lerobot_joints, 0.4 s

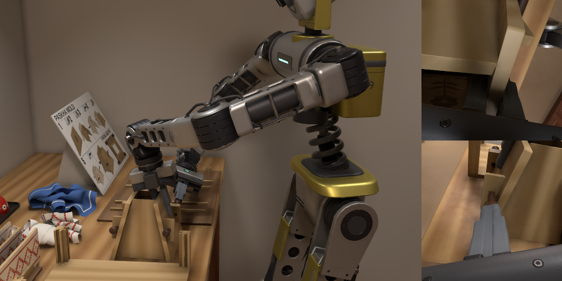R joints 32 53 -80 93 -7 29 -155, 370 -86 835, 25 93 -26, 92 -15 36, 0. L joints 71 9 -95 70 86 -87 137, 418 20 850, -25 7 -97, -93 25 26, 11. Torso joints 468. Base. Camera 523 1278 1388, -17 -95 -27, -98 17 0
{"right_j1.pos": 32.0, "right_j2.pos": 53.1, "right_j3.pos": -80.4, "right_j4.pos": 93.4, "right_j5.pos": -7.5, "right_j6.pos": 29.4, "right_j7.pos": -155.2, "right_grip.pos": 0, "left_j1.pos": 71.0, "left_j2.pos": 8.5, "left_j3.pos": -94.9, "left_j4.pos": 69.7, "left_j5.pos": 85.8, "left_j6.pos": -86.9, "left_j7.pos": 137.4, "left_grip.pos": 10, "t1.pos": 467.9, "forward.pos": 0.0, "left.pos": 0.0, "turn_left.pos": 0.0}

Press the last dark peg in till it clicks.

{"right_j1.pos": 32.4, "right_j2.pos": 51.1, "right_j3.pos": -80.8, "right_j4.pos": 93.1, "right_j5.pos": -7.9, "right_j6.pos": 27.8, "right_j7.pos": -154.7, "right_grip.pos": 0, "left_j1.pos": 70.9, "left_j2.pos": 7.8, "left_j3.pos": -94.9, "left_j4.pos": 69.8, "left_j5.pos": 85.9, "left_j6.pos": -86.5, "left_j7.pos": 138.3, "left_grip.pos": 0, "t1.pos": 467.4, "forward.pos": -0.1, "left.pos": 0.1, "turn_left.pos": 0.0}
